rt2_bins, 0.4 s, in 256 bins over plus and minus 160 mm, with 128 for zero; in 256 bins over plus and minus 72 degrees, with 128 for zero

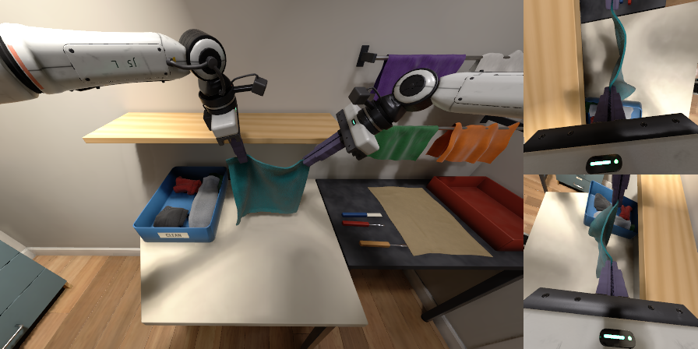R 576 -135 302, 28 58 -77, 95 -6 31, 3. L 578 53 312, 30 -16 -94, -95 -14 -28, 3. Base. Head 0 38. Camera 157 0 575, 79 0 -61, 0 -100 0

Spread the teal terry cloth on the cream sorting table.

0 130 125 130 123 128 130 252 129 127 124 131 126 116 252 128 128 128 128 128
